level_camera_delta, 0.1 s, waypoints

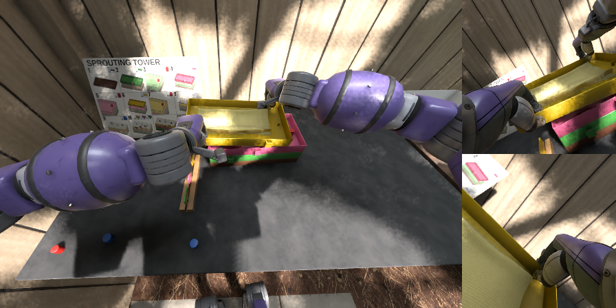R 141 329 499, 7 93 37, -11 -36 93, 0, tips 15 40 123, 21 52 125, 5 52 125, -14 51 122. L -81 329 315, 8 93 37, 10 36 -93, 0, tips 15 -40 124, 20 -52 125, 3 -53 126, -13 -54 122. Base. Camera 482, 0 78 63, 100 0 0

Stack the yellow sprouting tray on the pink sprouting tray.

R532499506500504500500t504532483i498481490m500494497r504486492 L531500507500504500500t505466482i499516493m501511494r502511494 B500500500
